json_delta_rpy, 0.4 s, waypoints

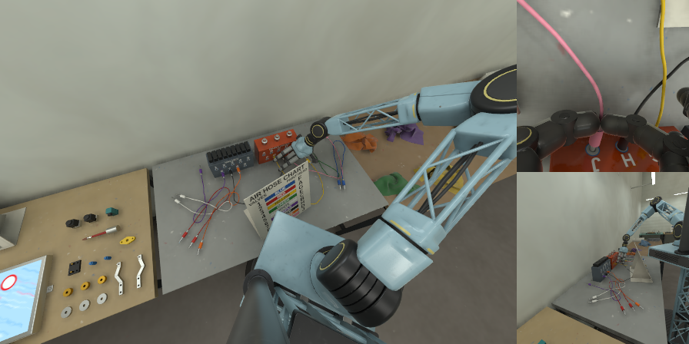R 543 263 36, -12 31 -94, -78 56 28, 0, tips 0 -16 158, 30 95 176, 0 8 159, -30 95 176. Camera -2 229 866, 42 19 -89, 40 -92 0

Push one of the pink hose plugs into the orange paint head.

{"arm": {"position": {"x": 15.2, "y": 14.9, "z": 1.1}, "rotation": {"roll": 2.8, "pitch": -2.2, "yaw": 0.6}, "thumb": {"thumb_x": 0.0, "thumb_y": 6.3, "thumb_z": -4.2}, "index": {"index_x": 0.0, "index_y": 0.8, "index_z": 0.0}, "middle": {"middle_x": 0.0, "middle_y": -8.3, "middle_z": -4.5}, "ring": {"ring_x": 0.0, "ring_y": 0.8, "ring_z": 0.0}}}
